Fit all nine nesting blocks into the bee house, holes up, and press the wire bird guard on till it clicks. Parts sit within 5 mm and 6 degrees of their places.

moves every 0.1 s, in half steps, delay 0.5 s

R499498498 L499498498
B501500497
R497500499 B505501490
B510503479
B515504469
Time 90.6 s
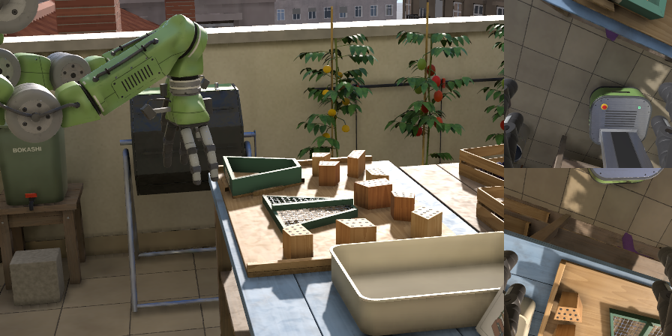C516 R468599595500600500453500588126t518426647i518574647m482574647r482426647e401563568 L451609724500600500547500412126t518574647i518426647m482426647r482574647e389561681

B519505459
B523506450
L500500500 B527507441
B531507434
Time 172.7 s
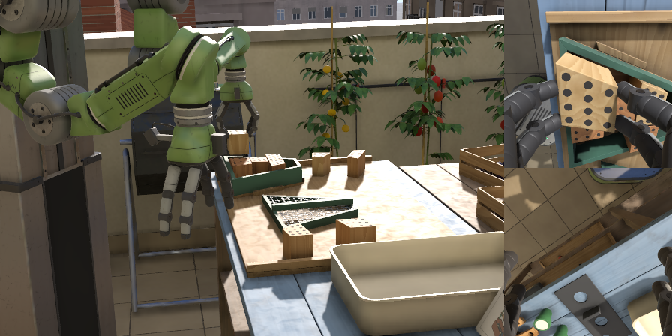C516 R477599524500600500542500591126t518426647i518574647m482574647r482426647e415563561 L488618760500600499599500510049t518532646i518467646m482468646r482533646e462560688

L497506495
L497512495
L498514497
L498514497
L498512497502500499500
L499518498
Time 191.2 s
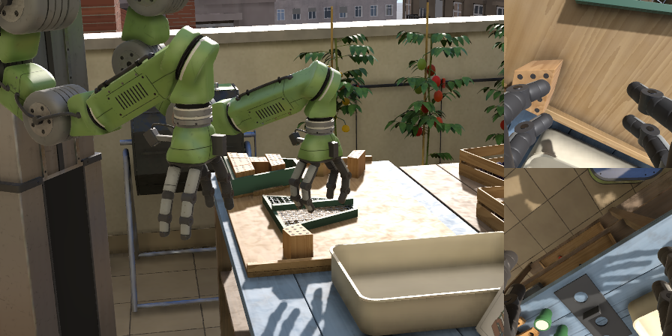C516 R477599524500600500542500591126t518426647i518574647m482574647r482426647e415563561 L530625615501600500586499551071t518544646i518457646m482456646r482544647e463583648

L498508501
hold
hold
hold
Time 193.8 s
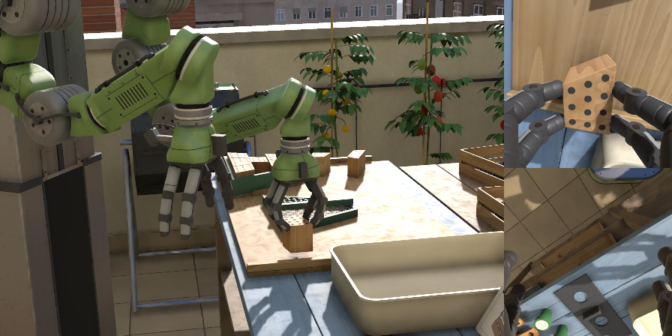C516 R477599524500600500542500591126t518426647i518574647m482574647r482426647e415563561 L521627607500600500595500533041t518528646i518471646m482471646r482529646e459585648

L588496595500434500500
L584500603502434499500
L577500607502432499500
Re500502500 L570498612502432499500e549466523
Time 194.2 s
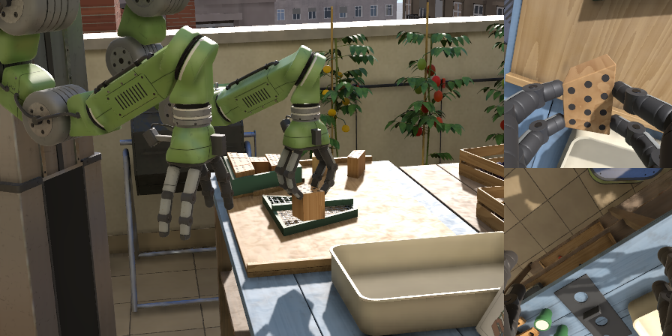C516 R477599524500600500542500591126t518426647i518574647m482574647r482426647e415563561 L531616616500600499584500554041t518528646i518471646m482471646r482529646e465578647

L562498617502432499500
L550498625502432499500
L535502627502434499500
L519498631503434498500
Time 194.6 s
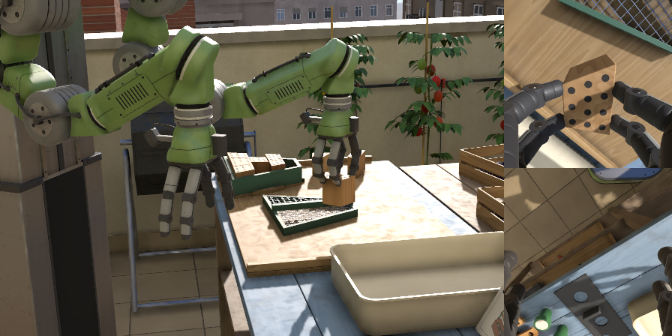C516 R477599524500600500542500591126t518426647i518574647m482574647r482426647e415563561 L549616637500600499549501587041t518528646i518471646m482471646r482529646e476575650

L498500633503432498500
L474498629502432499500
L455498625502432499500
L438498617502432499500
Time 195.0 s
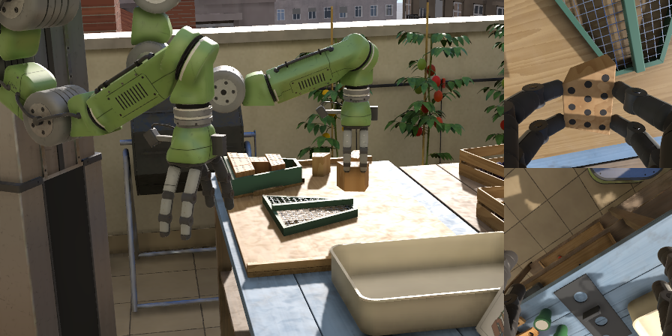C516 R477599524500600500542500591126t518426647i518574647m482574647r482426647e415563561 L560616662499600499503501600041t518528646i518471646m482471646r482529646e485569657

L425498608502432499500
L412498600503434501500
L404498591501434502500e454510513
Re502502499 L397498584501432502500e452508510
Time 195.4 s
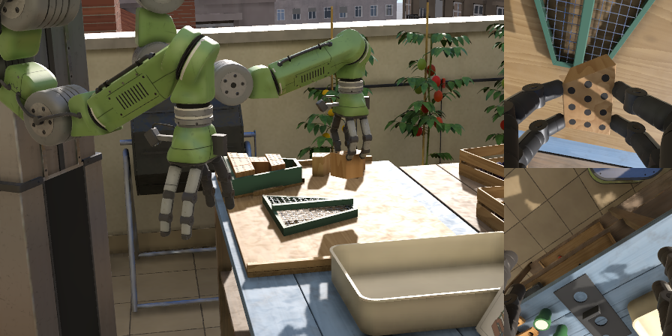C516 R477599524500600500542500591126t518426647i518574647m482574647r482426647e415563561 L556616690500600499454501589041t518528646i518471646m482471646r482529646e484567666

L391498578501432502500
L389498572501434502500
L389498565501438502500
L402498552503446501500
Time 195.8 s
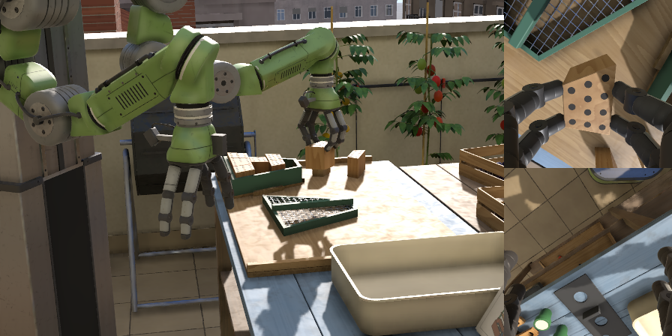C516 R477599524500600500542500591126t518426647i518574647m482574647r482426647e415563561 L539616712500600499418501557041t518528646i518471646m482471646r482529646e475568671

L421498540501456502500
L450504523501472502500
L476510511501486502500
L492514503
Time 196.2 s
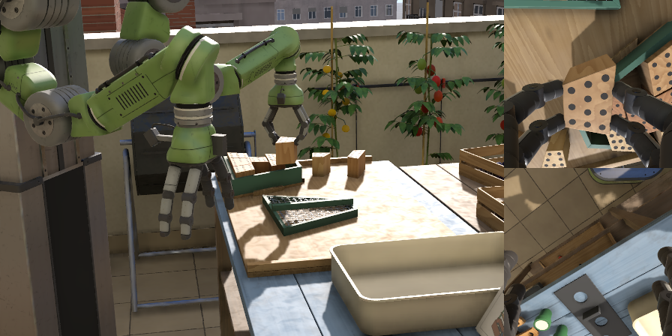C516 R477599524500600500542500591126t518426647i518574647m482574647r482426647e415563561 L516616727500600499401500512041t518528646i518471646m482471646r482529646e465567671

L497510502
L497504499
hold
hold
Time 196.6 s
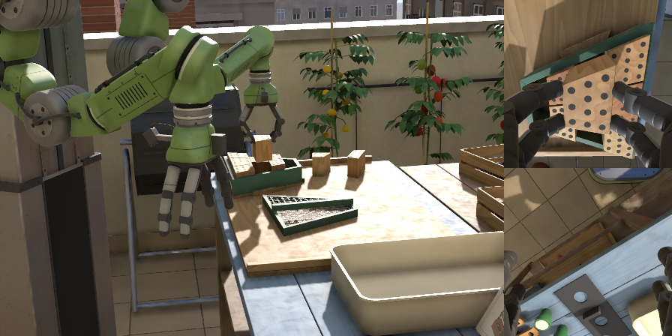C516 R477599524500600500542500591126t518426647i518574647m482574647r482426647e415563561 L504617733500600500401500489041t518528646i518471646m482471646r482529646e461568671

L499498498
hold
L499498498
L499498498
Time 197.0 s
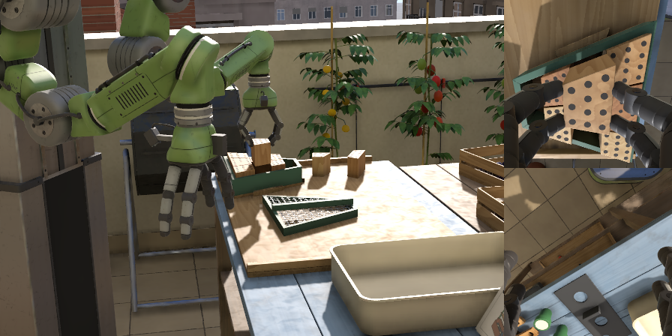C516 R477599524500600500542500591126t518426647i518574647m482574647r482426647e415563561 L504618733500600500401500488041t518528646i518471646m482471646r482529646e461568671

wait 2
L503498501498500508500
L508500502496500517500
L511502502497500521500
L508506502498500518500
L504506499
L500506500
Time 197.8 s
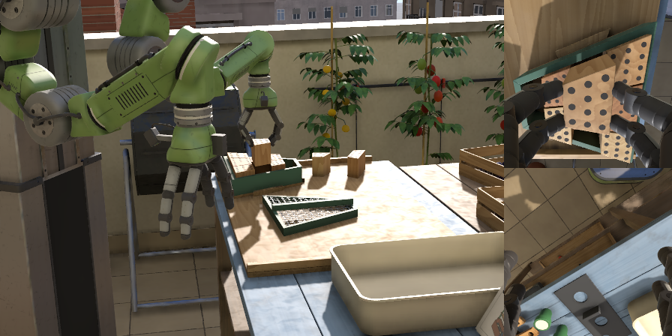C516 R477599524500600500542500591126t518426647i518574647m482574647r482426647e415563561 L504619733499600500401499488041t518528646i518471646m482471646r482529646e462568671

L497504499
L497500499
L499498498
hold
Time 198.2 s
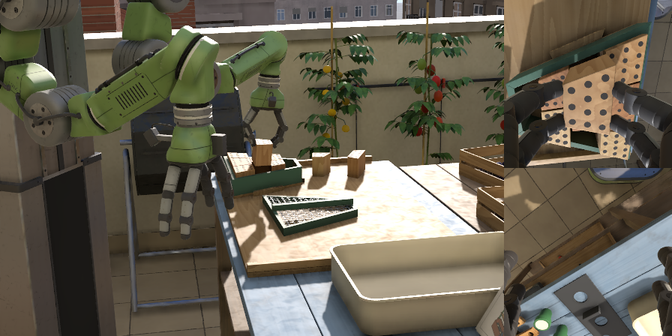C516 R477599524500600500542500591126t518426647i518574647m482574647r482426647e415563561 L506620733486599497402485489041t518528646i518471646m482471646r482529646e467566675

L494500499502500492500
L487502499502500482500
L483504496503500479500
L484504498502500482500
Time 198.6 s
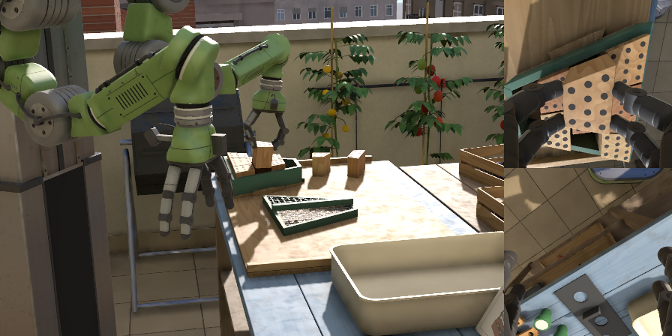C516 R477599524500600500542500591126t518426647i518574647m482574647r482426647e415563561 L506621733486599497402486489041t518528646i518471646m482471646r482529646e467566675

L489504498
L494506499501498497500
L498512501500498500500
L498520501
